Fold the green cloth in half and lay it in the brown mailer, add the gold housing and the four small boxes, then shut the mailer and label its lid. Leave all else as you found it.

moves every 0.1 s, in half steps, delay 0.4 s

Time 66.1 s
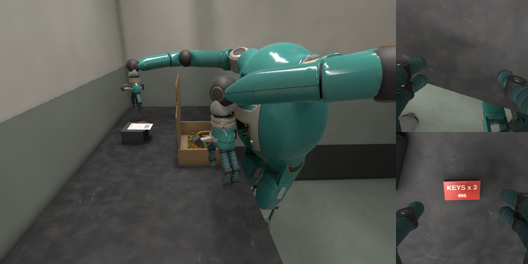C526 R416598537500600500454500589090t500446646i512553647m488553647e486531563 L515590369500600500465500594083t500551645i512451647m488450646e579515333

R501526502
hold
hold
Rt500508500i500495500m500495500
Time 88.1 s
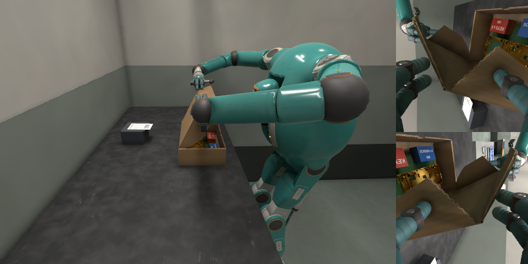C526 R506570504501536407499407464074t500454645i512546646m488544647e564534601 L506569435500536593503593464074t500547646i512455646m488455647e566529343

R529538498499500529500 L531536500500500531500
R525536499500500526500 L527536502501500528500
R522534498499498524500i500497500 L523534502501502525500t500497500
R513520499499498514500 L513520502499502514500
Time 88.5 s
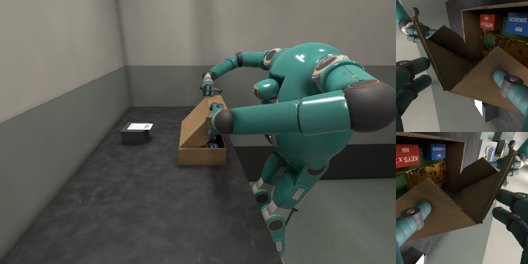C526 R515578504492535407524410464074t500454645i512546647m488544647e574536606 L515578435490535593478590464074t500546645i512455646m488455647e576531337

R504508500 L506506501500500504500
hold
R501502497500500500500
Ri500498499
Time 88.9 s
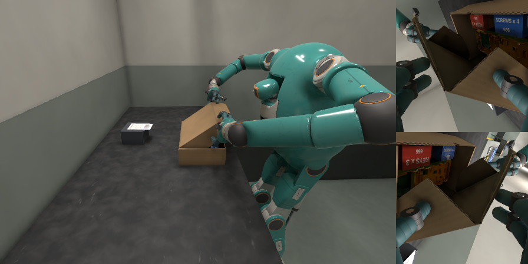C526 R520585504486532406541416465074t500453645i512545647m488544647e580541607 L521585435483533593460584463073t500546645i512455646m488455647e582536335

Rt500502501
R499500503 L498498501496502500500t500501500i500497500m500497500
R499490514 L499492498477510505500
R495480529502500499500 L497486495455516511500t500502500i500497500m500497500
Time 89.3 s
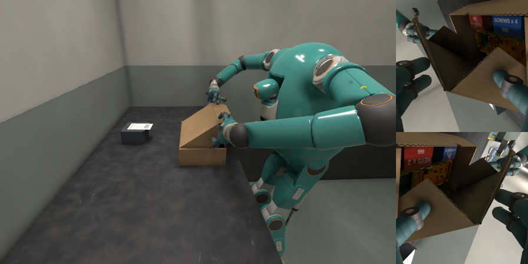C526 R520585504485533407541416464074t500453645i512545647m488544647e580541608 L521585435483532593459584463073t500546645i512455646m488455647e583537335

R478476537512504493500 L493484493448520518500
R458478535524508485500t500500499i500501500 L491484496453520522500t500502500
R441482527535510481500e461450486 L490484499461520524500e475464513
R428488521542512477500e444466478 L490484504466522525500
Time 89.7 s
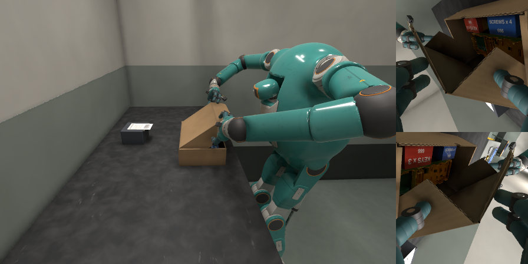C526 R520584505485533407541416464073t500454646i512544646m488544647e581540608 L521585434485539591457580459076t500547645i512454646m488454647e581533335

R420494507545516474500e422476466 L490486511470526523500
R415498489547518473500 L489486516472528520500
R419508463545516474500 L491492524474532511500
R420510439543514478500 L494492532475534506500i500502501
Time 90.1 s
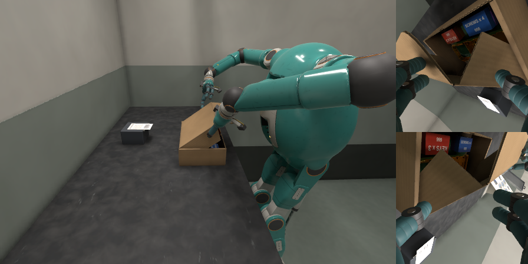C526 R511580513486553416529421445072t500455646i512544646m488544647e578530607 L519581434488568572436551442080t500549645i512450646m488452647e575520338

R422518423540514478500 L496496543476534499500
R425522417539514479500 L497500549476534491500
R434528416536512482500 L499502552477534489500i500502500
R444534417530510484500 L501502551478534490500i500502500
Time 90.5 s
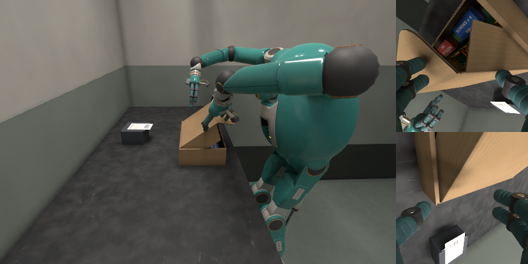C526 R493582509491580441508441420073t500455645i512544646m488544647e557526596 L517579438494581559419530451080t500549645i512451646m488452647e566517343

R458546420523508488500 L502502548480532494500
R474558424518506491500 L502502548482532497500
R490566426511504495500 L503502547485532498500
R500570432506502499500 L503502547485532498500
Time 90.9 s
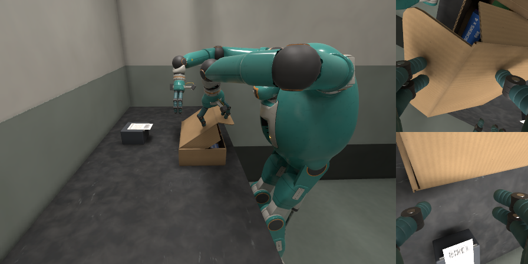C526 R478588491501594466493466406073t500455645i512544646m488544647e533525568 L517579448513590542410528468079t500549645i512452647m488452647e549517357

R505564447503502498500 L503506543486528504500
R509546469 L504512533488520515500
R512530485 L506520517492512529500
R516522495 L507524507496504540500
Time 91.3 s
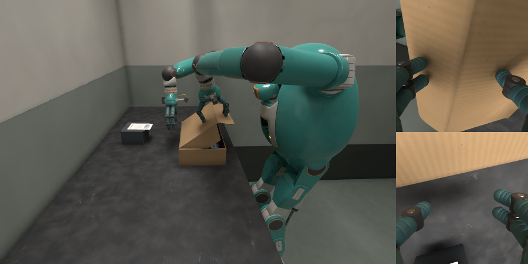C526 R473600475506597478488479403073t500455645i512544646m488544647e524531541 L518579458524594525405528487079t500549645i512452647m488452647e537516374

R512514500 L501528502499500540500i500502500e507478493
R504506500500500500500 L493530500499500533500
L486530499500500523500i500504500
L481530500501500516500i500506500
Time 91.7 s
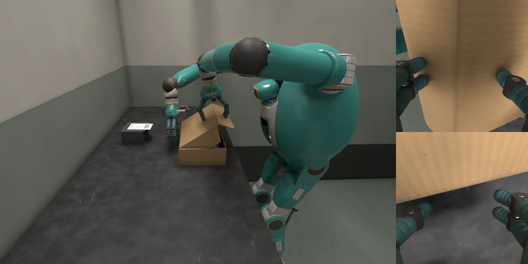C526 R476610469507597479487480403073t500455645i512544646m488544647e524537533 L519582463513598514401513499080t500549645i512451647m488452647e532514385

R498500501 L478526499500500512500i500507500
L480524498500498507500i500509500m500503500
L483522499500498507500m500504500
Rt500499500 L488522500501500509500i500511501m500505500
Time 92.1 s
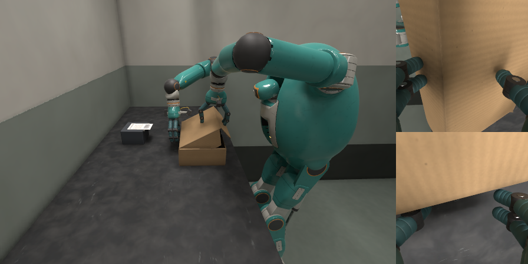C526 R477611469507598479487480403073t500455645i512544646m488544647e524537534 L517588464491599514400491499083t500549645i512448646m488450647e533512384

L494522499501500509500i500511501m500506500
L497520499499498510500i500511501
L499520498499498510500i500507501m500504501
L501522497500500507500t500495500m500506501
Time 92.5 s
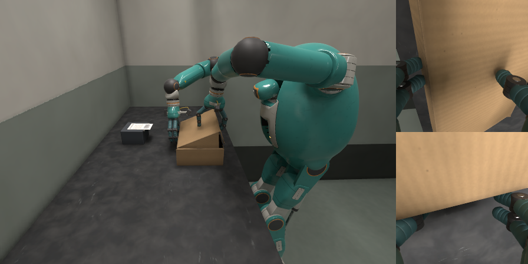C526 R476611469507598479487480403073t500454645i512544646m488544647e524537534 L514593464486598514401486499083t500549645i512448646m488449646e532514385

L502524499500500504500i500506501m500505501
L505524497i500507501m500506501
L505524497
hold
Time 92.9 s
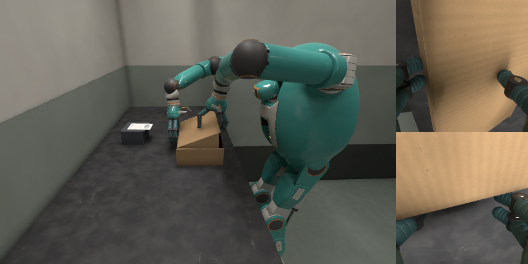C526 R477611469507597479488480403073t500454645i512544646m488544647e524537534 L515595464480597514402479499085t500551645i512448646m488449646e532516385

hold
L501518497
L501508497
L498498497
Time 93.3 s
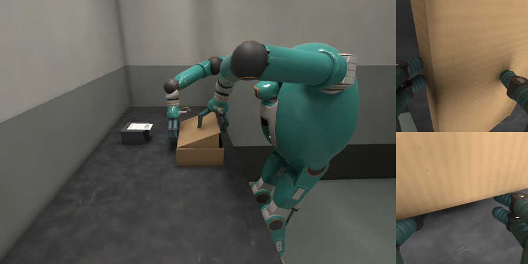C526 R477611469507597479488480403073t500454645i512544646m488544647e524537534 L516596464476596515403476499087t500554644i512449646m488450646e532516384

L492494498
L486492497499502498500e503488501
L483494496499504498500t500494501i500507500m500506500
Rt500500501 L482500497m500507500
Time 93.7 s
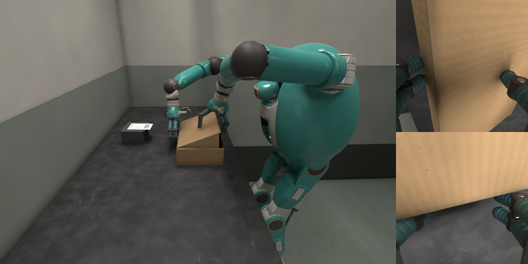C526 R477611469507597479488480403073t500454645i512544646m488544647e524538533 L516596464477596515403477499087t500554644i512449646m488450647e532516384

L482508497i500508500
Ri500501501 L485512498501500497500
L492516498499500498500
L499518498
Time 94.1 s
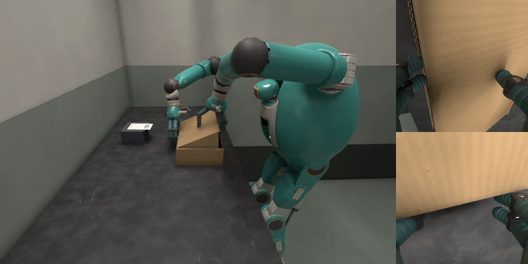C526 R476611469507598479487480403073t500454645i512544646m488544647e524537534 L514594464478596514403477501081t500548645i512449646m488450647e532514384

Rt500500499 L501518497
L502516496
L503516498i500505500
Ri500499500 L503514498499498494500
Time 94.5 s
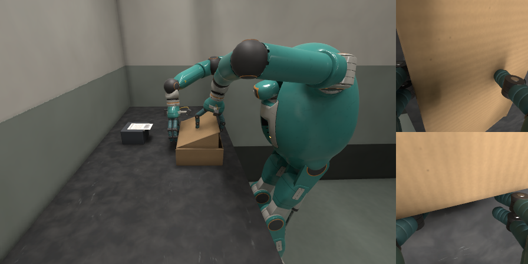C526 R476611469507598479487480403074t500454646i512545647m488544647e524537534 L512596464478596515403477501079t500547645i512451646m488451647e532515385

hold
hold
L498508497500500496500
hold
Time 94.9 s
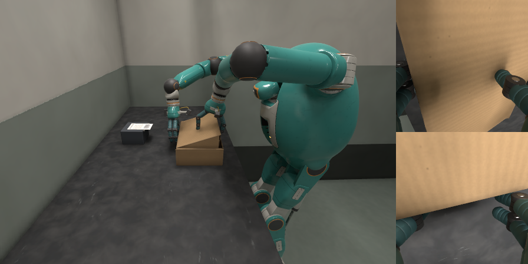C526 R476611469507597479487480403074t500454645i512545647m488544647e524537534 L513598464477596515403476501079t500548645i512451646m488452647e532517385

Lt500497500m500504500
L503510498500498488500t500498500i500504500
R502500499i500499499 L508512498498498482500
R496494498 L511512498498500478500i500503500m500502500
R490484499t500505500i500496500m500496500 L520508497500500477500
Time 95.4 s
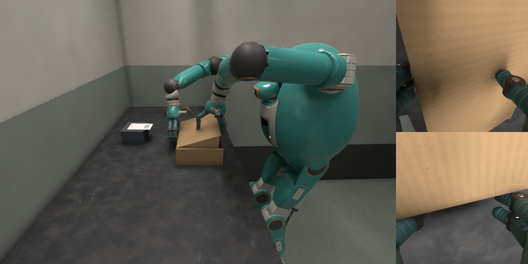C526 R476611469507597479487480403074t500454645i512545647m488544647e524537534 L513598464477596515403477501080t500549645i512451646m488452647e532517385

R484466508t500512500i500489500m500488500 L541502498499500472500t500493501m500503500
R484450519t500512500i500488500m500488500 L560498498498500466500t500491501i500504500m500504500
R491432539t500512500i500488500m500488500 L561500500499500468500t500496501i500499500m500499500
R497424551t500512500i500488500m500488500 L552506501500500474500
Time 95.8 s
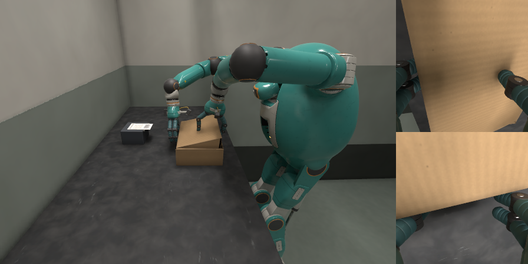C526 R476611469507597479487480403073t500454645i512544646m488544647e524537533 L515599464485598514401485501084t500553645i512451646m488451647e531518385

R500432549t500512500i500488500m500488500 L537512499500500481500e500510500
R501452537t500504499i500497499m500496499 L523516500499500487500
R500474519t500515495i500489497m500488497 L513518499t500498500
Rt500502500i500498500m500499500 L508518498
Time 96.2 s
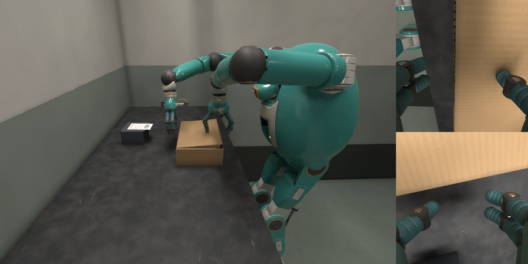C526 R473600473507598479487480403050t500466645i512533646m488533647e524531537 L525598463504599514400504501077t500549646i512454646m488454647e532519384

Rt500510498i500492499m500492499
Rt500497503i500501502m500500502 L503512498t500498500
Rt500503500i500497500m500497500
Rt500496502i500501501m500502501
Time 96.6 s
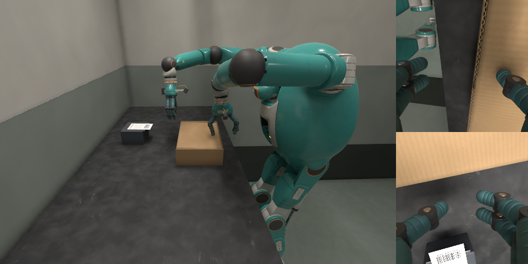C526 R473589481507597479487480403032t500475645i512524646m488524646e525525544 L531601463512598513401512501080t500550646i512453646m488452647e531521385

R498500497497500502500 L503502498
R494504487469496510500 L502466496
R488506477437494520500 L495430491t500494500i500505500m500504500
R486502478424498528500 L476432480497500499500t500488500i500512500m500512500
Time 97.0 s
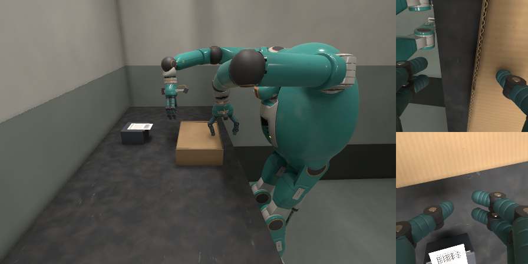C526 R473589481507597479487480403021t500481645i512520646m488519646e525525544 L531601463511598514401511501079t500549645i512453646m488452647e531521385

R486500478423504531500 L457462461493500504500i500512500
R486496481427514533500 L444484448493500507500t500490500i500512500m500512500
R483492484429524534500 L438494442491500508500t500489500i500512500m500512500
R481488495435536531500 L437498440489500509500t500489500i500512500m500512500
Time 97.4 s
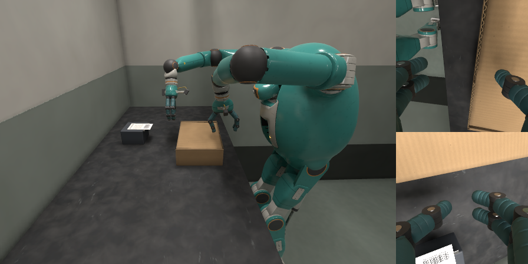C526 R472589478501590457492457410023t500479646i512519646m488520647e527530554 L530594462513598513401513501077t500547645i512453646m488453647e532517383

R480490503441544527500 L438500442490502511500t500489500i500511500m500511500
R481490507456546520500 L448500450492502510500t500493499i500505499m500506499
R484494505467540511500 L459502460494500506500t500498500i500502500m500503500
R485490507470536509500e489468505 L465500465494500506500t500495499i500504499m500505499e504492495
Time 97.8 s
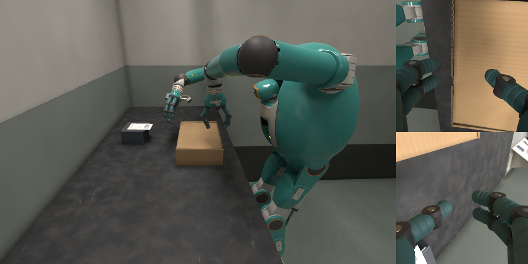C526 R468587473476552418501415447024t500479646i512520646m488520647e538550571 L519588452508599508400508500050t500534645i512467647m488467647e535513377

R484496512473542505500e480468494 L473502475t500499500i500501500m500502500e503492498
R479498523477552500500e478476483 L485500488t500495499i500504499m500504499
R475506527481560493500e479492473 L496500498498500501500t500501501i500500501m500499501
R474510535487566482500e475496464 L500500500
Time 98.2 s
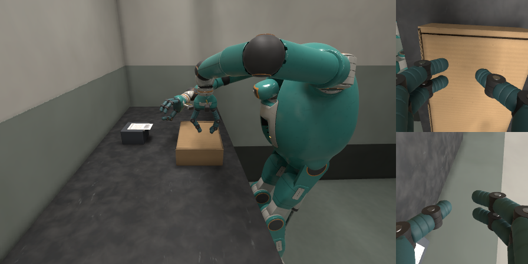C526 R462584474443517420503403478024t500479646i512520646m488520647e545560577 L507588441502600502400502501031t500524645i512476646m488476646e538513374

R477516540494570471500e471492457 Lt500502501
R487520541502562461500e471482457
R495522538508552455500e471472461
R502518534512542455500e474466465
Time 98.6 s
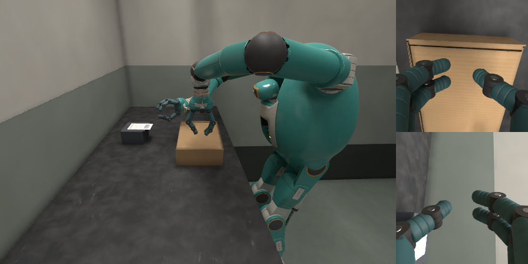C526 R458583479417505444497400495024t500479646i512520646m488520647e541555573 L503588437500600500400500501025t500521645i512479646m488479646e538511373

R505520527513530457500e478468471
R505510516507518470500
R503504505
hold
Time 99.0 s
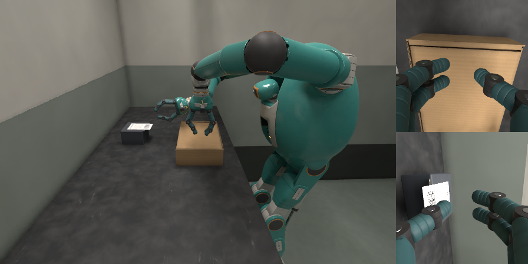C526 R454588488406530486470405501024t500479646i512520646m488520647e534551565 L503588437500600500400500501028t500523646i512478647m488478647e538511373

R500502500500500500500
hold
hold
R500500500
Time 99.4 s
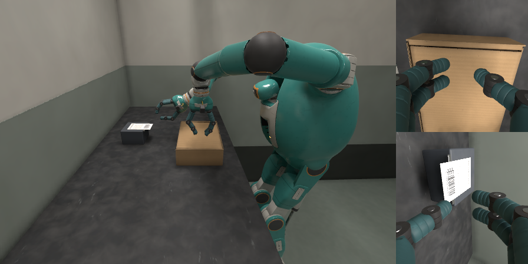C526 R456591493413550502450413501024t500479646i512520646m488520647e531546561 L503588437500600500400500501028t500523646i512478647m488478647e538511373

L501498502
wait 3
R489530497
R478560495501500502500
R474570495e500538474
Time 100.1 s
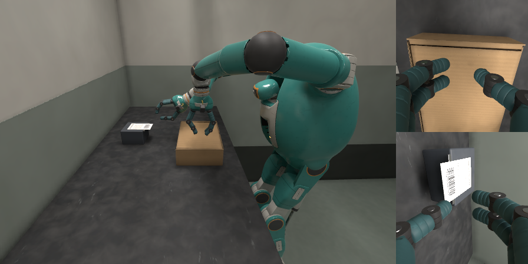C526 R456591493413550502450413501024t500479646i512520646m488520647e531546561 L504588437500600500400500501028t500523646i512478647m488478647e538511374

R472560496499500503500e501530476
R470540497e501520478
R471522499e498510482
R471510499
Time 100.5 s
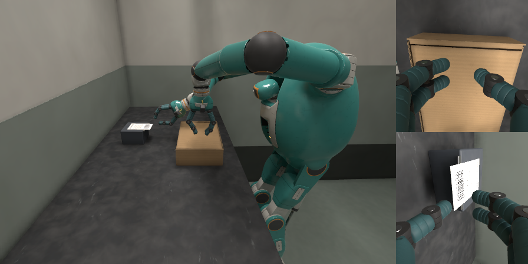C526 R453600492413550502450413501024t500479646i512520646m488520647e532551559 L504588437500600500400500501028t500523646i512478647m488478647e538511374

R472506501
R482502502
hold
hold
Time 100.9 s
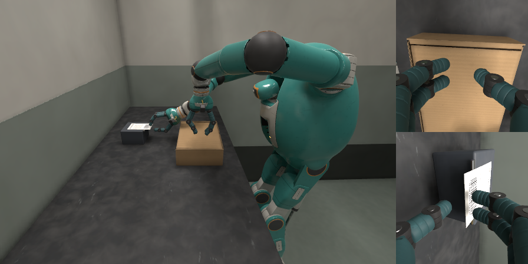C526 R446608491413549502451413501024t500479646i512520646m488520647e531555554 L504588437500600500400500501028t500523646i512478647m488478647e538511374

Rt500505500i500497500m500496500
R500500500i500496500m500495500
Rt500505500i500496500m500495500
Rt500505500i500496500m500495500
Rt500505500i500496500m500495500
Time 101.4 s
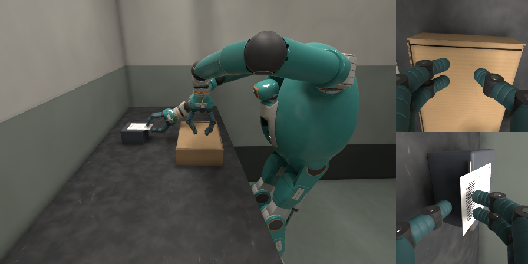C526 R443608492413549502451413501024t500479646i512520646m488520647e531555552 L504588437500600500400500501028t500523646i512478647m488478647e538511374

Rt500505500i500496500m500495500
Rt500505500i500496500m500495500
Rt500505500i500496500m500499500
Rt500505500i500495500
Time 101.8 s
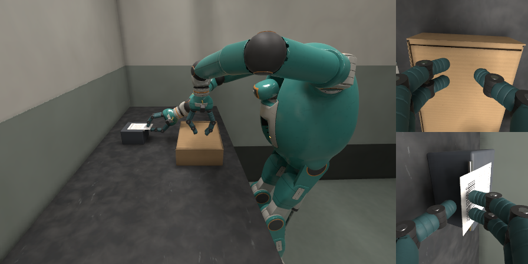C526 R443608492413549502451413501012t500485646i512515646m488514647e531555552 L504588437500600500400500501028t500523646i512478647m488478647e538511374

Rt500501499i500499499m500498499
Rt500503498i500497498m500495498
Rt500505497i500496498m500493498
Ri500495498
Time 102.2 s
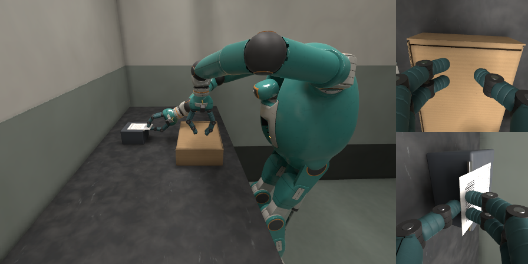C526 R443608491413549502451413501003t500491646i512511647m488512647e531555552 L504588437500600500400500501028t500523646i512478647m488478647e538511374

Rt500506497i500494498m500493498
Rt500507497m500493497
R500498500
R502486499
R504472500
R509458499
R516444499i500495498m500494498e494466518 L502500499
R521430499e495456522
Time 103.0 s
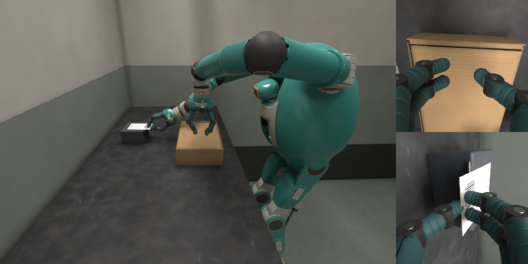C526 R443608491413549502452413501000t500493645i512510646m488510647e531555552 L504588437500600500400500501028t500523646i512478647m488478647e538511374

R523428500500498500500e499458524
R529436498498488501500e506462536
R539446495499478503500
R552464494498466504500
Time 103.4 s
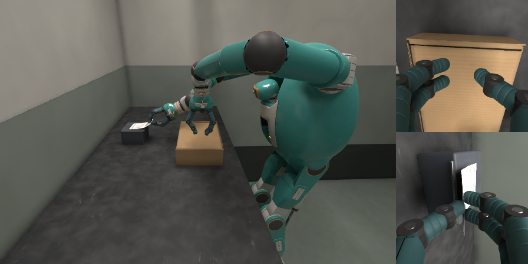C526 R445599491413549502451413501000t500495644i512509646m488508646e530551555 L504588437500600500400500501028t500523646i512478647m488478647e538511373

R560478491496454505500
R569492490496444505500
R576500486494436506500e552480581
R579506484494432506500
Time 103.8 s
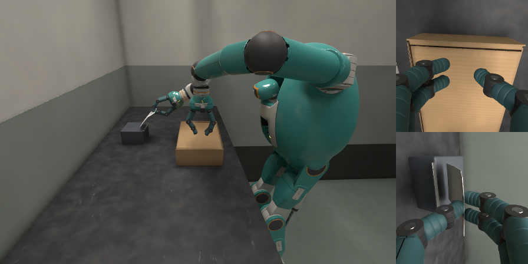C526 R452585491412548494452412497000t500495644i512509646m488508646e531542563 L504588437500600500400500501028t500523646i512478647m488478647e538511373

R579506484493430504500
R578508485493430504500
R578506485494430506500
R577504483494430506500
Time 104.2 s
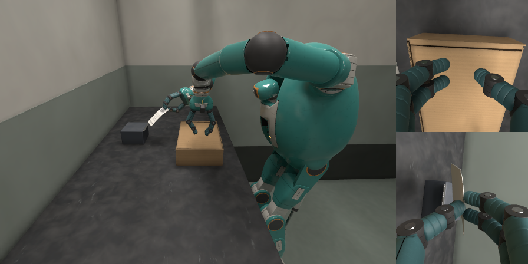C526 R467582487420543458460410483000t500495644i512509646m488508646e541538580 L504588437500600500400500501028t500523646i512478647m488478647e538511373

R574506483494430506500
R574506483494432506500
R569504483496436505500
R543504490497460502500
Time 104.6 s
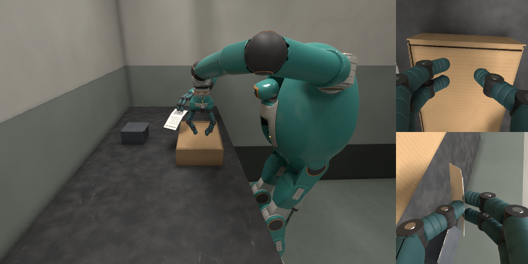C526 R485582483450537421477407471000t500495644i512509646m488508646e550535590 L504588437500600500400500501028t500523646i512478647m488478647e538511373

hold
R502502499500498500500
R498500501
R498504501 L499500503
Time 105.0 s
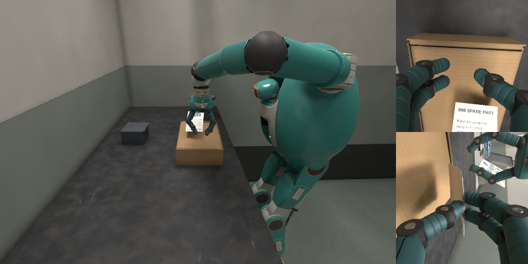C526 R502583479493531405498405469000t500495644i512509646m488508646e548532588 L504588437500600500400500501028t500523646i512478647m488478647e538511374

R498526501 L498508520
R497550502502500499500 L497516542
R497554507507500500500 L497524560
R499546510514500501500 L498528574
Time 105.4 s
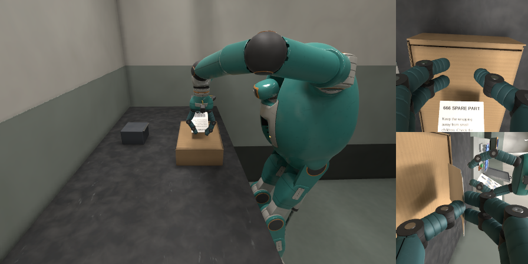C526 R504583478499531405500405469000t500495644i512509646m488508646e547532587 L504588437500600500400500501028t500523646i512478647m488478647e538511374

R500536512521500499500 L500534584
R500526512523500500500 L501538586
R499518510523500500500 L502534567
R499514510521500499500 L499530540
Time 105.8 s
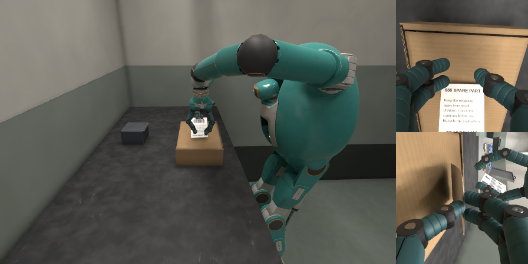C526 R504590479499532405499405468000t500495644i512509646m488508646e546536586 L503590443500600500400500501028t500523646i512478647m488478647e534513380

R500506504513500499500 L500526519
Rt500503499i500496499m500496499 L500522507
R500500500t500501500i500499500m500499500 L499512503
Rt500499500i500501500m500501500 Lm500501500
